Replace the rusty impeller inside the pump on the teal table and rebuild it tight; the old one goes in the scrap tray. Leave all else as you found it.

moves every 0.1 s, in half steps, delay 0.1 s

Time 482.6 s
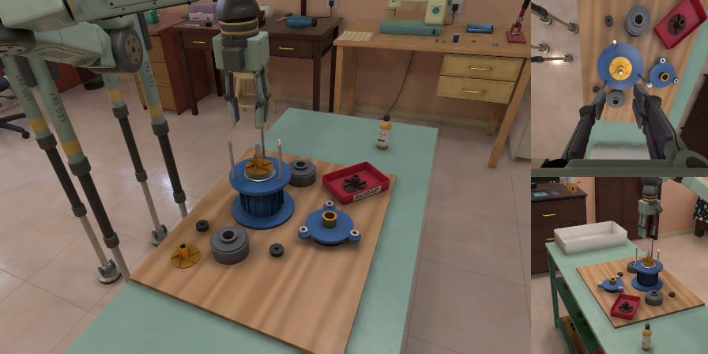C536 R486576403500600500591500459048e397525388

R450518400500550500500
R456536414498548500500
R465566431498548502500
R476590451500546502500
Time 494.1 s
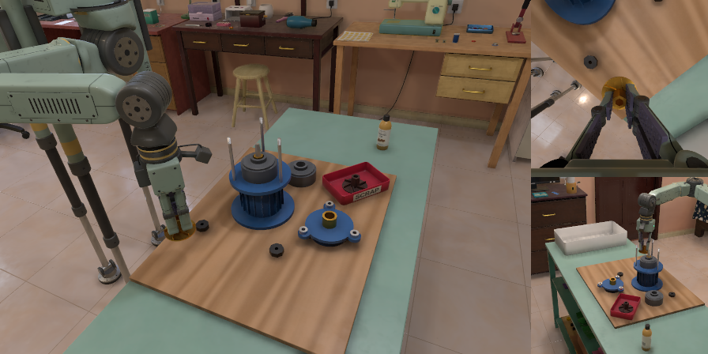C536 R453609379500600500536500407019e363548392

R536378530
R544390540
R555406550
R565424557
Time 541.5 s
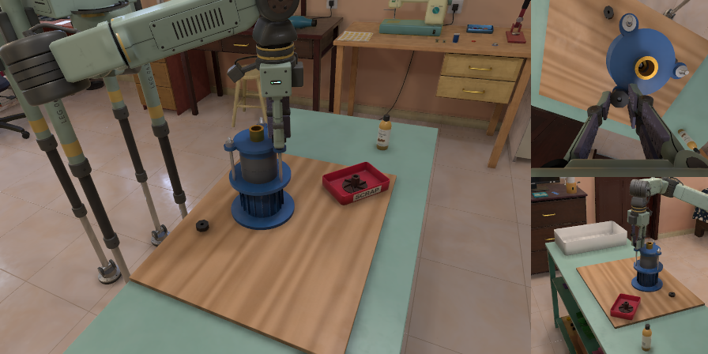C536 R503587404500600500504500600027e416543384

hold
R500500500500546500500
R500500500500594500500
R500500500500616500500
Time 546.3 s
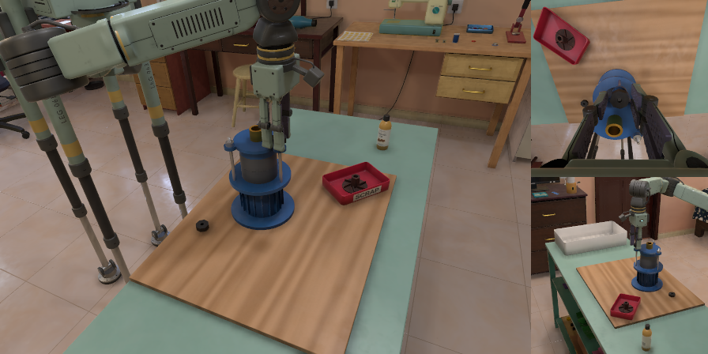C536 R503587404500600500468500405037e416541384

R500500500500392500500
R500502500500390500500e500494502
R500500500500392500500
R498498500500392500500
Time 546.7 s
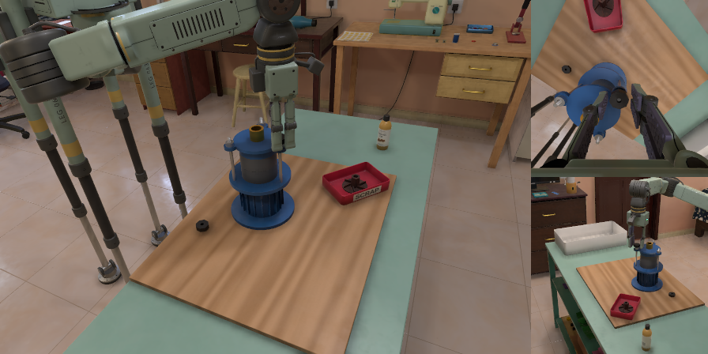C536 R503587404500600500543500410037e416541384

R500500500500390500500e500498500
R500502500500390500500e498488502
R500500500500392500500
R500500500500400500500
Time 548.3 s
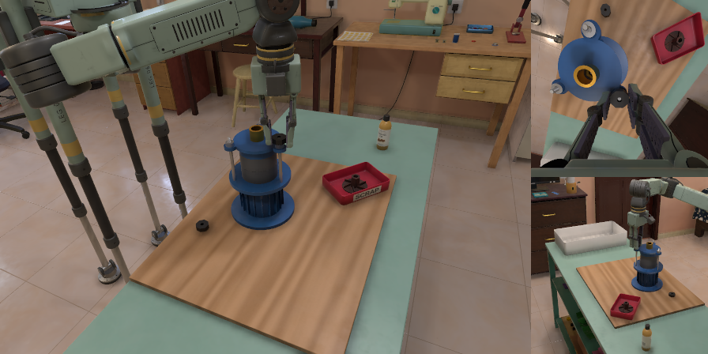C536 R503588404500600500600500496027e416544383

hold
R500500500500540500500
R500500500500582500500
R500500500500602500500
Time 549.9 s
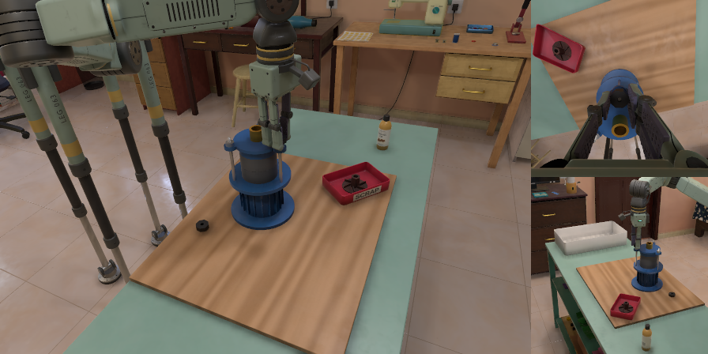C536 R503588404500600500426500433027e414529387

R500500500500538500500e503522492
R500500500500520500500
hold
hold
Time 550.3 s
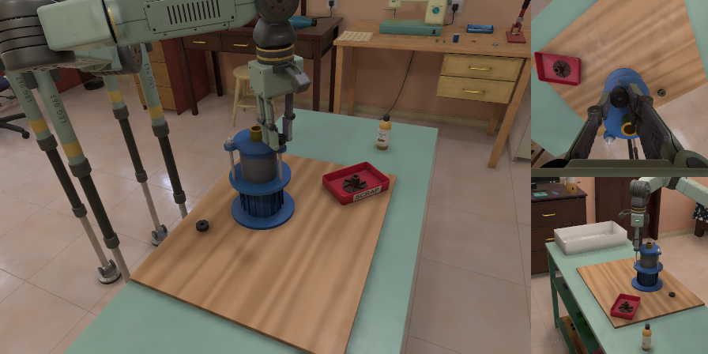C536 R503588404500600500415500447027e414532386

R500500500500500500510
hold
hold
hold
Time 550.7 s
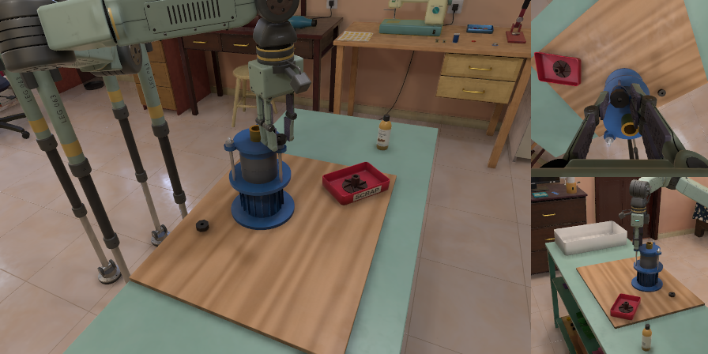C536 R503588404500600500415500447037e414532386

R500498500
R500488500
R498472500500496500500
R490452498500482500500
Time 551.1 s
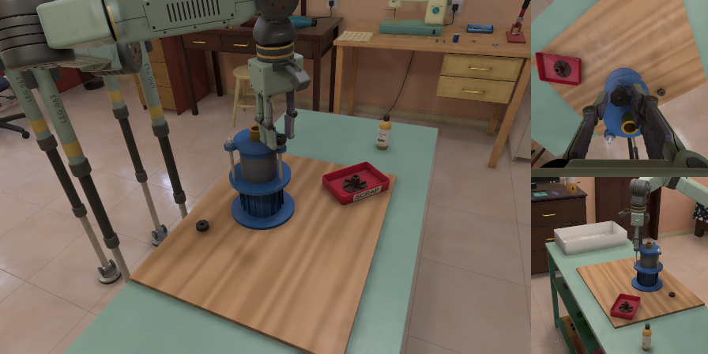C536 R502585404500600500416500446037e414530387

R476440496500462500500
R442450493500436500500
R413472488500418500500e423528487
R397496485500402500500
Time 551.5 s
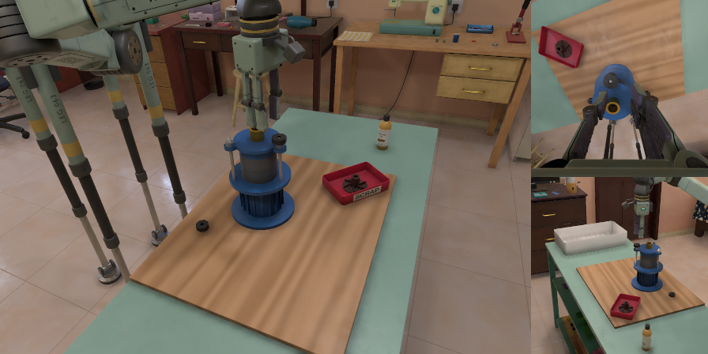C536 R494576403501600500438500421037e409529387

R397516483500394502500e401534496
R405536486500390502500e404528504
R415548488502390502500e409522511
R427562490502390502500e421524513
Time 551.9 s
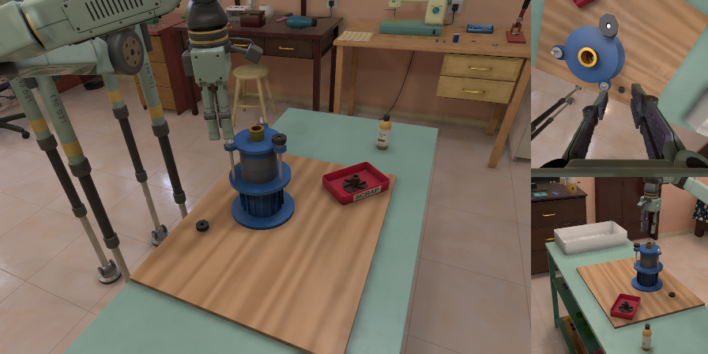C536 R472581400501600500518500402037e384538386

R439574492500390502500e429530513
R450584494500390502500
R463588494500394502500
R470600495500392500500
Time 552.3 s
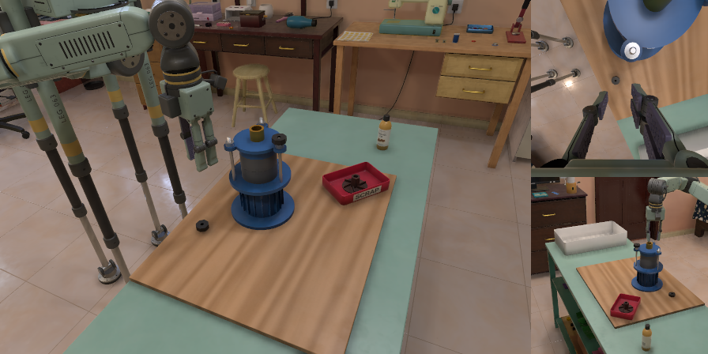C536 R462596398500600500577500436037e374544388

R478606498500394500500
R486612500500400500500
R492608499500416500500
R496588499500448500500
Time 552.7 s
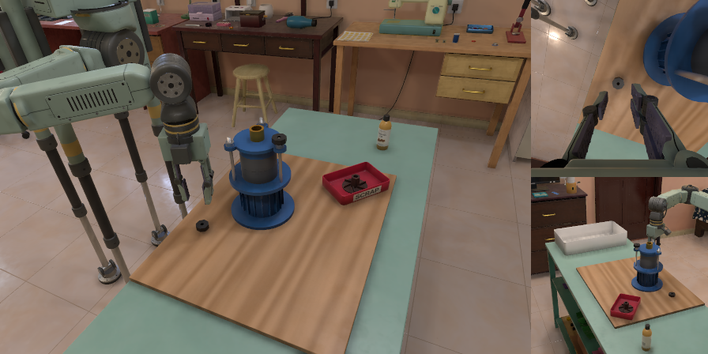C536 R458618398500600500600500504037e368561388

R498562500
R500530500
R500510500500500500500
R500500500
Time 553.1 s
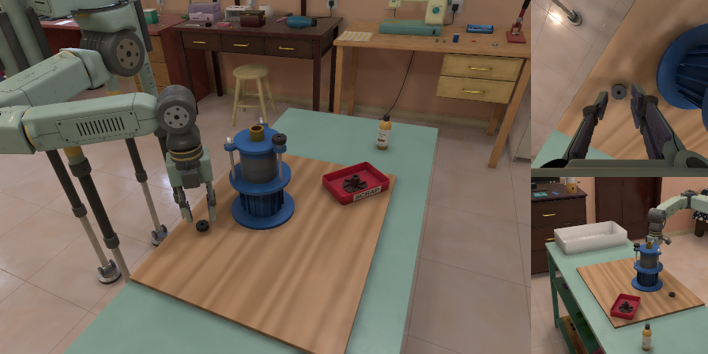C536 R457630398500600500598500520037e367568389

hold
R500502500
R500518498
R498534498
R498538500
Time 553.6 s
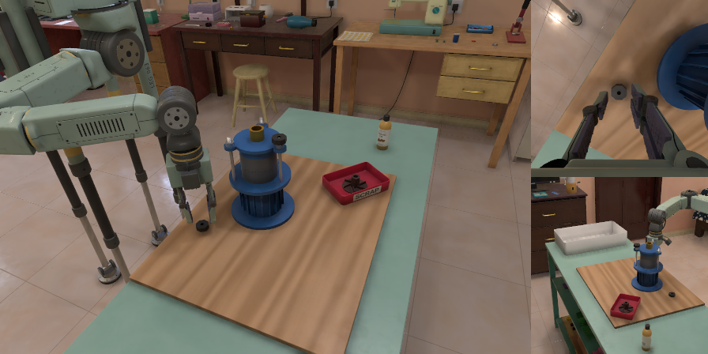C536 R457631398500600500598500520037e367569389

R498528500498500500463
R500514500
R500504500500500500500
hold
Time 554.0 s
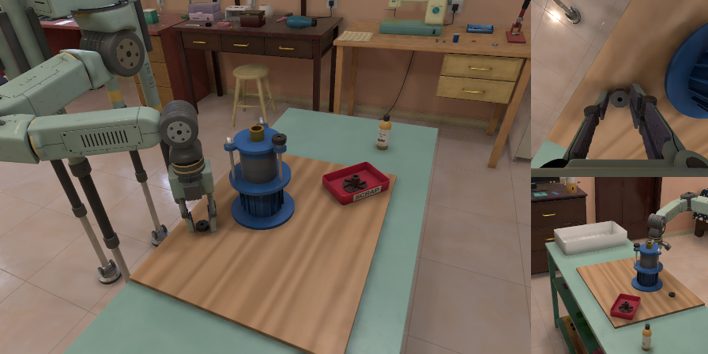C536 R457637397500600500598500520028e367571389

hold
hold
hold
hold
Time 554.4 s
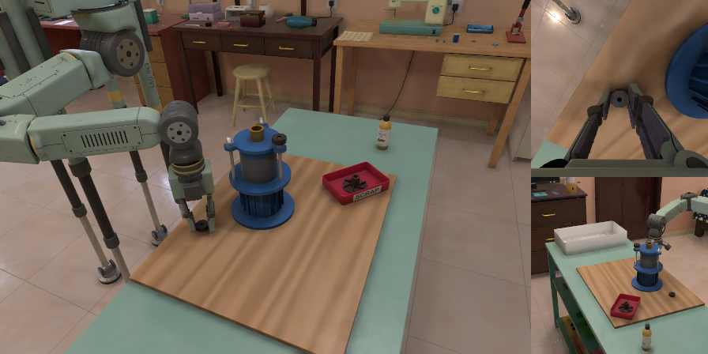C536 R457637397500600500598500520027e367572389

R500498500
R500482500500496500500
R500462500500492500500
R502434500500476500500e503470496
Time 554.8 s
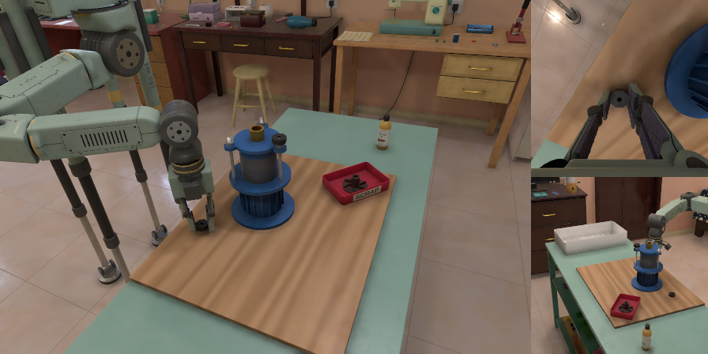C536 R457634398500600500598500522027e367569389

R502408500500460500500e503458496
R504390503500444500500e509448493
R508382503500434500500
R513378506502424502500
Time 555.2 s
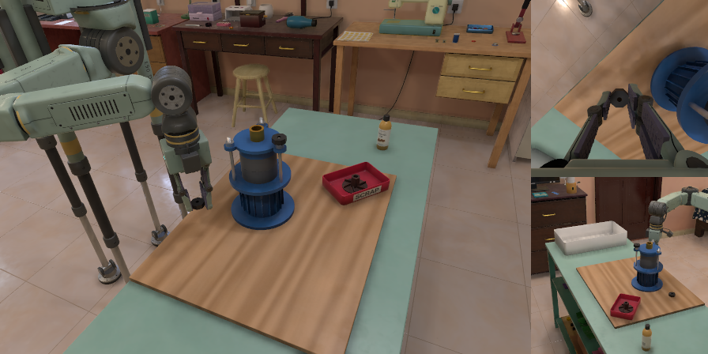C536 R458615398501600500586500551027e368559388

R517380507502422502500e527416496
R526386514500422500500e535418498
R536390518500426500500e543418499
R547414524500438500500e553428499
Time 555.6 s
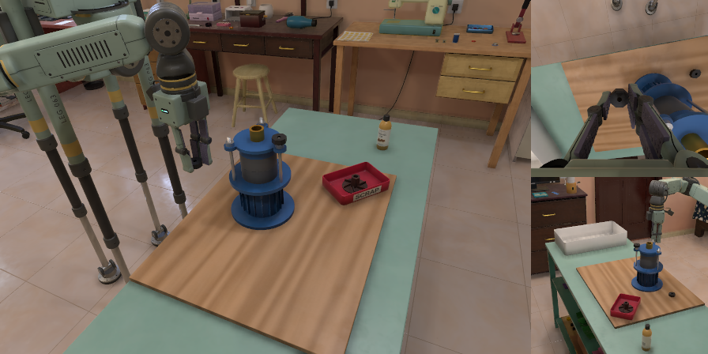C536 R462590400500600500546500589027e375543388

R554438527500448500500e562448494
R560470530500460500500e569480487
R560496530500468500500e567498485
R541518521500480500500e544506489
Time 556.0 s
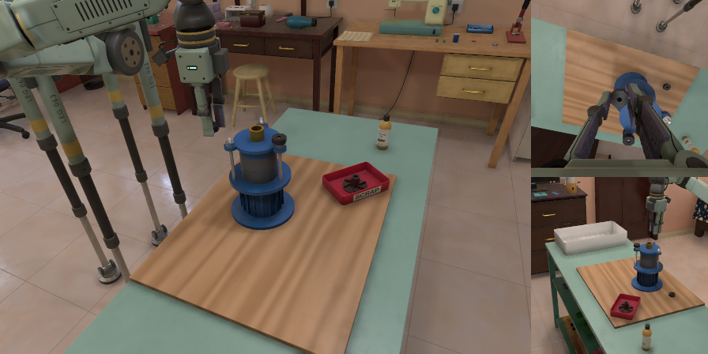C536 R473579406500600500512500599027e389536386

R519526509500490498500e517512495
R504520501
R500508500
hold
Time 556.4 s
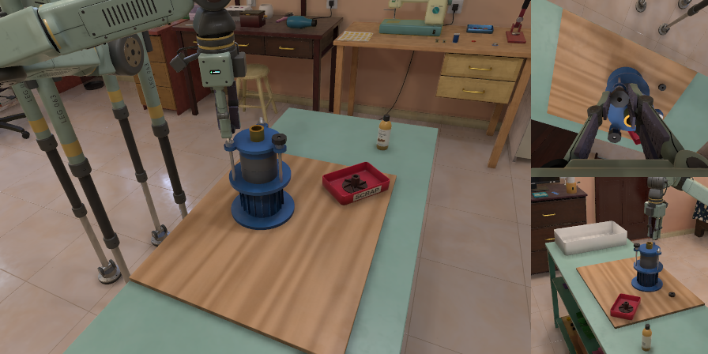C536 R477583408500600500505500600027e391538385

hold
R500508500
R500516500
R500520500
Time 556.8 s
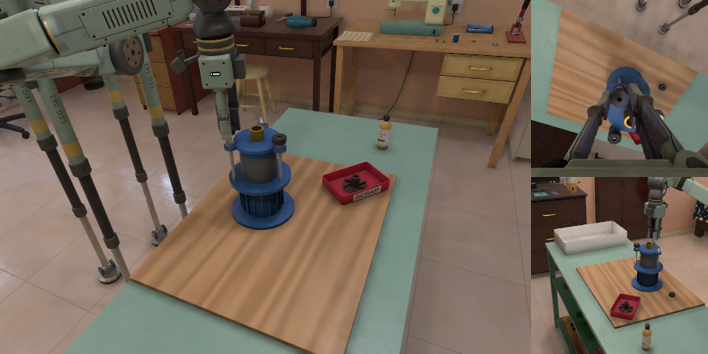C536 R477585408500600500505500600027e391539385

R500518500
R500512500
hold
hold
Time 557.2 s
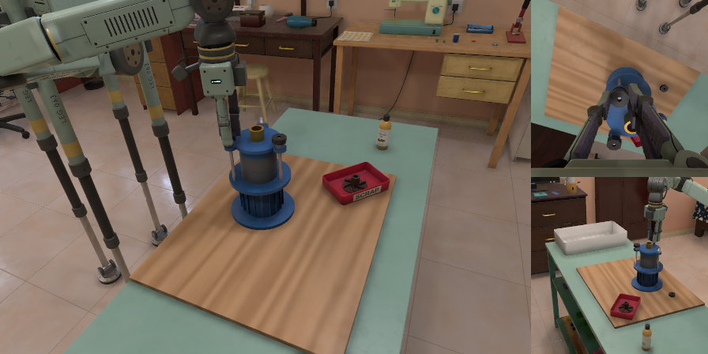C536 R477587408500600500505500600027e391540384

R500502500500546500500
R500502500500592500500
R500502500500616500500
R500502500500618500500e491450517
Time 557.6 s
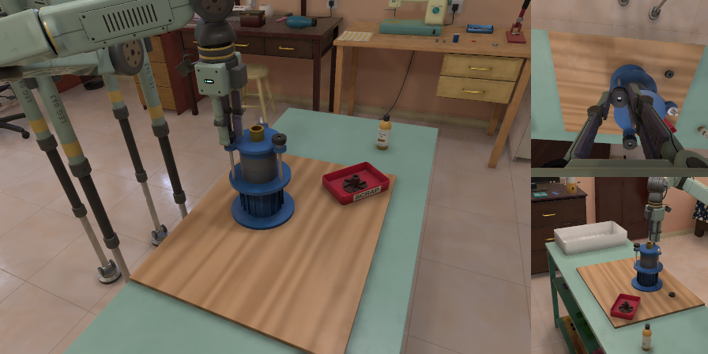C536 R477587408500600500554500584027e390535386

R500502500500618500500e496468512
R500502500500614500500e499486506
R500502500500614500500e500502500
R500502500500618500500e500498500
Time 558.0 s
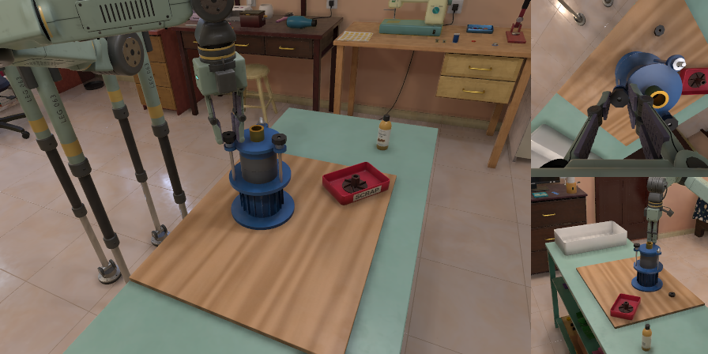C536 R477587408500600500599500515027e389530388

R500502500500616500500e500504498
R500502500500614500500e500500500
R500502500500616500500e500502500
R500502500500616500500e500500500
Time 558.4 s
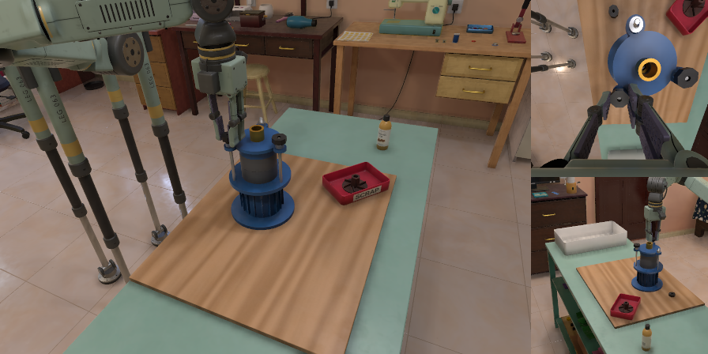C536 R477587408500600500578500437027e389530388

R502502500500618500500e500502498
R502502500500618500500e500498500
R500504500500618500500e500502500
R500504500500618500500e498498502
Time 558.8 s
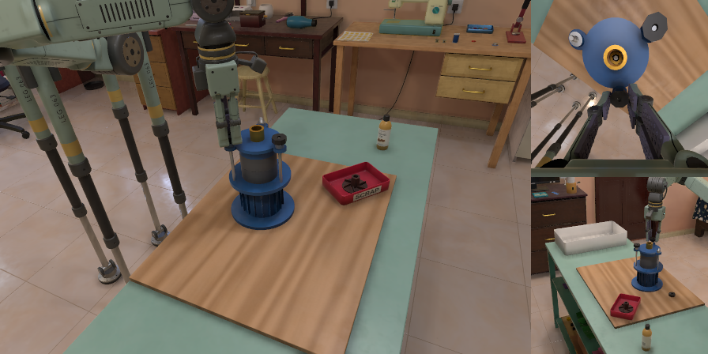C536 R477587408500600500504500400027e389530388

R500504500500614500500e500500500
R500504500500616500500e500500500
R500504500500618500500e501514494
R500504500500618500500e500504498
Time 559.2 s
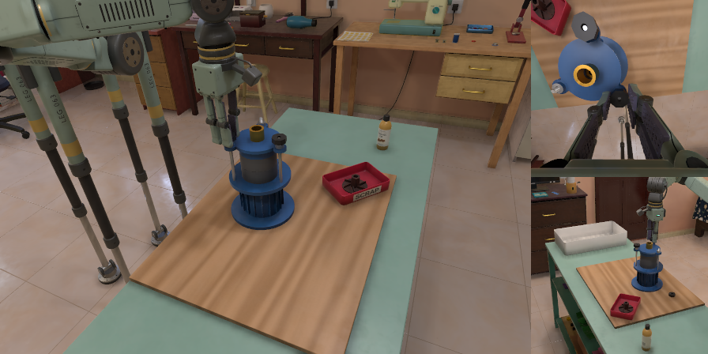C536 R477587408500600500429500430027e389530388

R500504500500616500500e500506498
R500504500500618500500e500498502
R500504500500618500500e500508498
R500504500500614500500e500496502
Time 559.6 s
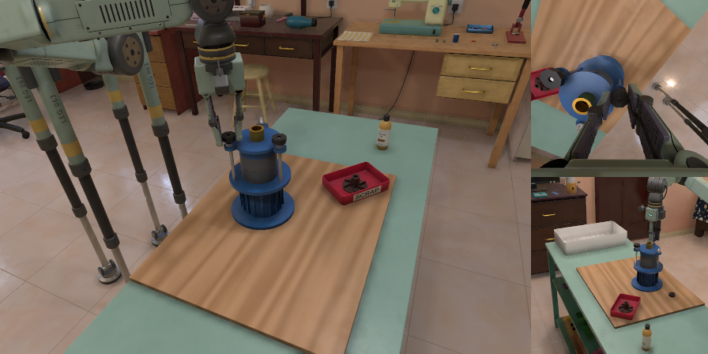C536 R477587408500600500400500507027e389530388

R500504500500614500500e500494502
R500504500500608500500e500498500
R500504500500572500500
R500504500500530500500
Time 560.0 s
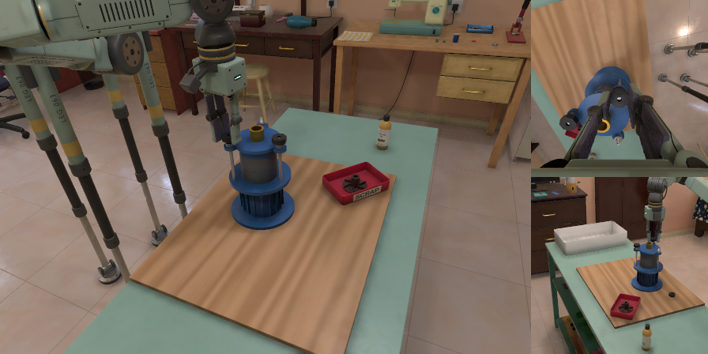C536 R477587408500600500426500567027e389530388

hold
hold
R500504500500498500510
hold
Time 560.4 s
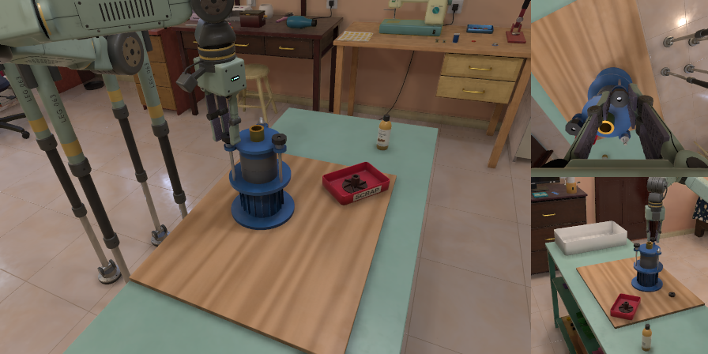C536 R477587408500600500430500571028e389529388

hold
hold
R500498500500492500500
R500498500500454500500
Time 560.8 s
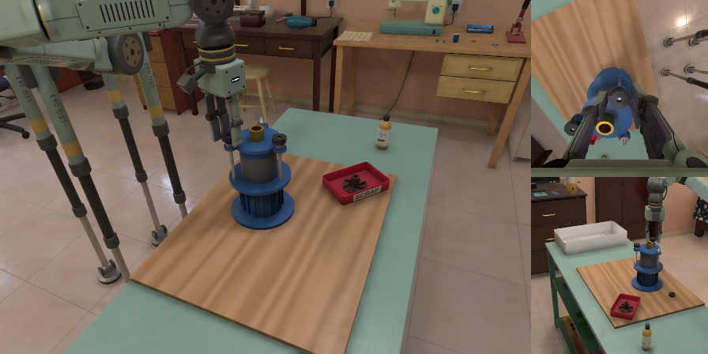C536 R477587408500600500429500571037e389529388

R500500500500410500500e507540485
R500500498500388500500
R500500500500382500500
R500500500500382500500
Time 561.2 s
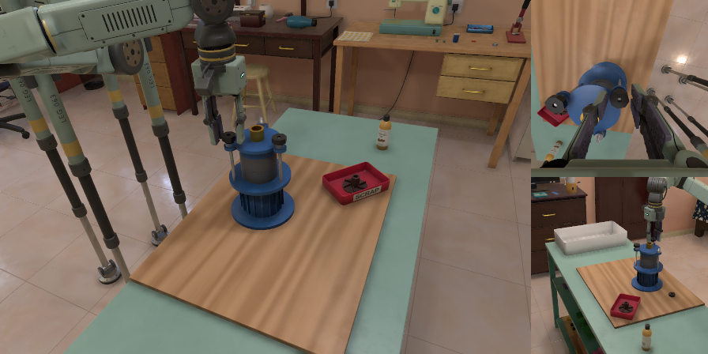C536 R477587408500600500400500505037e391538385

R500500500500382500500e505518495
R500500500500382500500
R500500500498382500500e500500500
R500500500500382500500e500494502
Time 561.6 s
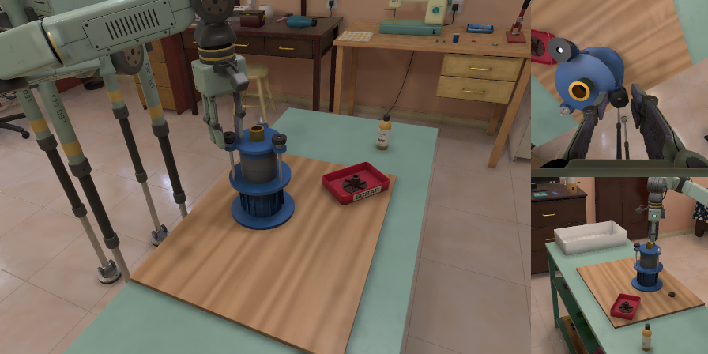C536 R477587408500600500430500428037e391541384

R500500500500384500500e500500500
R500500500500382500500e500500500
R500500500500384500500e500506498
R500500500500382500500e498492502
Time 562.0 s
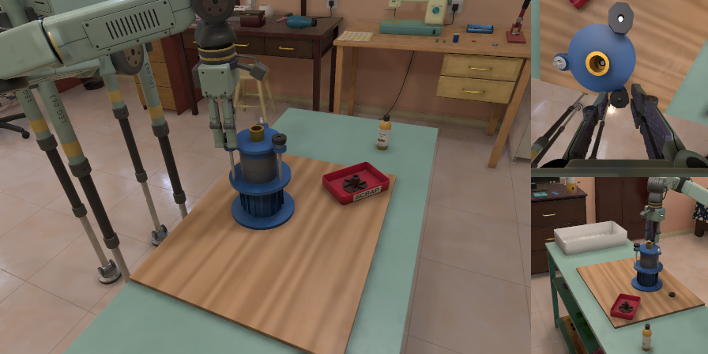C536 R477587408500600500507500400037e391541384

R500500500500382500500
R500500500500384500500e498496502
R500500500500382500500e500502500
R500500500500384500500e500500500
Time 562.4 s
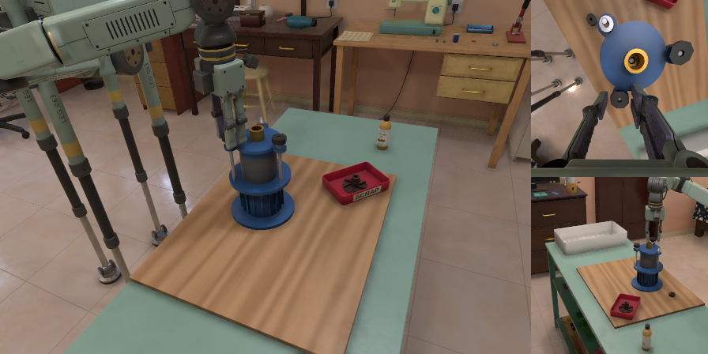C536 R477587408500600500579500439037e391541384

R500500500500382500500e500498500
R500500500500382500500e502502500
R500498500500384500500e500494502
R500500500500384500500
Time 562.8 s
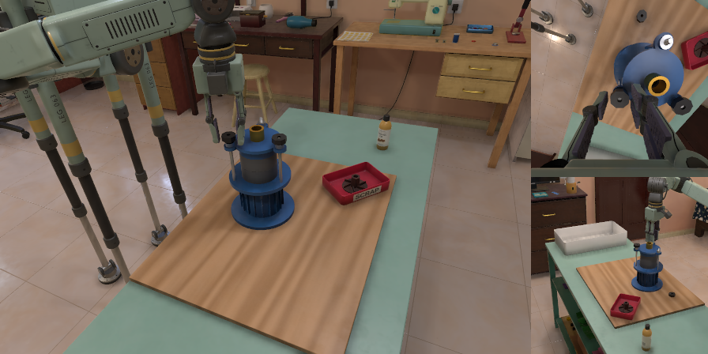C536 R477587408500600500598500520037e391541384

R500500500500384500500e500494502
R500502500500384500500e502500500
R500500500500384500500e500494502
R500500500500382500500e502500500
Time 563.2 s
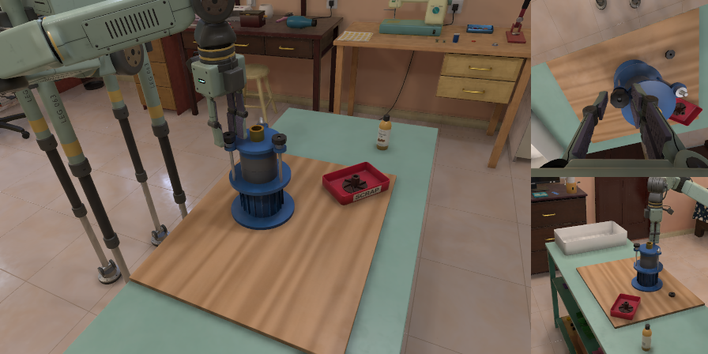C536 R477587408500600500559500580037e391541384

R500500498500392500463
R500498500500430500500
R500500500
hold
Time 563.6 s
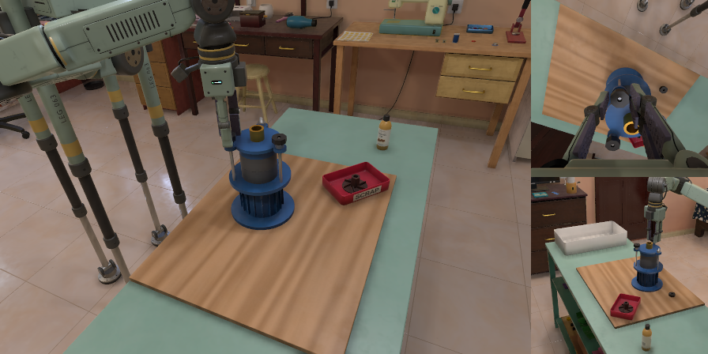C536 R477587408500600500500500600028e392543383

hold
hold
hold
hold
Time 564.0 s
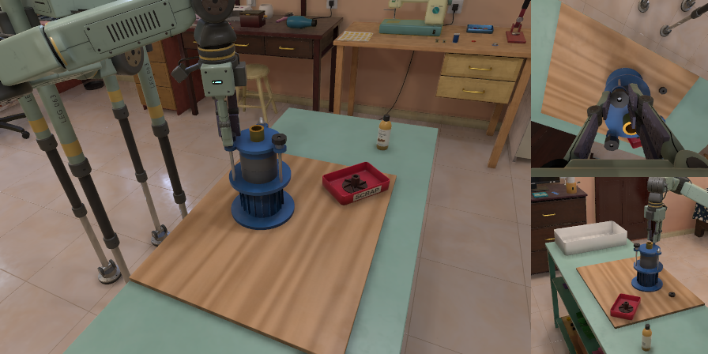C536 R477587408500600500501500600027e392543383

hold
hold
R500500500500546500500
R500500500500594500500e490462511
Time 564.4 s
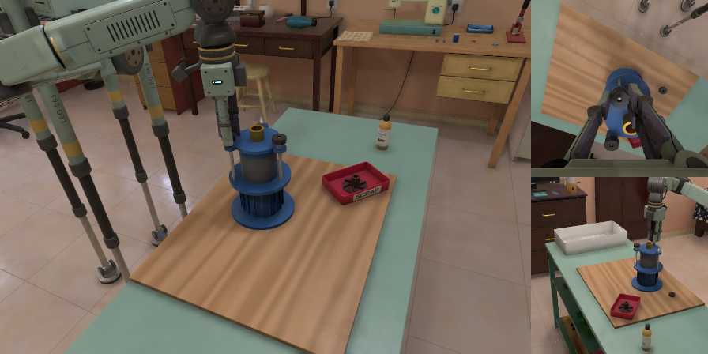C536 R477587408500600500512500599027e392542384

R500500500500616500500
R500500500500614500500
R500500500500616500500
R500500500500620500500
